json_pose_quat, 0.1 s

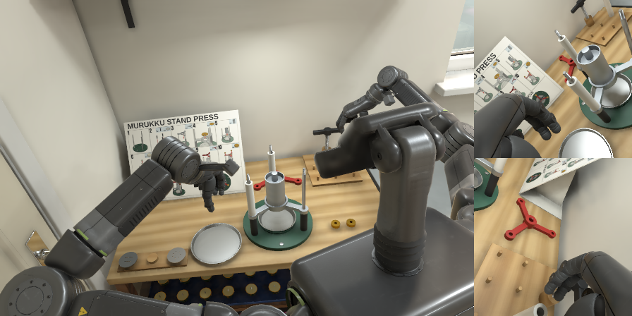R 630 -389 157, 0 0 -100, 57 82 0, 36, tips 15 21 124, 23 72 125, 6 72 125, -10 40 66, -21 39 59. L 425 180 257, 0 1 -100, -82 57 0, 44, tips 15 -17 124, 23 -76 125, 6 -76 125, -10 -40 66, -22 -39 59. Base. Camera -173 287 794, 78 -23 -58, -36 -93 -11
{"right": {"position": [0.630, -0.389, 0.157], "rotation": [0.001, 0.297, 0.955, 0.000], "gripper": 0.036, "thumb": [0.015, 0.021, 0.124], "index": [0.023, 0.072, 0.125], "middle": [0.006, 0.072, 0.125], "ring": [-0.010, 0.040, 0.066], "little": [-0.021, 0.039, 0.059]}, "left": {"position": [0.425, 0.180, 0.257], "rotation": [0.002, -0.463, 0.886, 0.002], "gripper": 0.044, "thumb": [0.015, -0.017, 0.124], "index": [0.023, -0.076, 0.125], "middle": [0.006, -0.076, 0.125], "ring": [-0.010, -0.040, 0.066], "little": [-0.022, -0.039, 0.059]}, "base": [0.000, 0.000, 0.000]}

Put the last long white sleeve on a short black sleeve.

{"right": {"position": [0.630, -0.389, 0.138], "rotation": [0.001, 0.298, 0.955, 0.000], "gripper": 0.035, "thumb": [0.015, 0.022, 0.124], "middle": [0.006, 0.071, 0.125]}, "left": {"index": [0.023, -0.077, 0.125], "middle": [0.006, -0.077, 0.125]}}
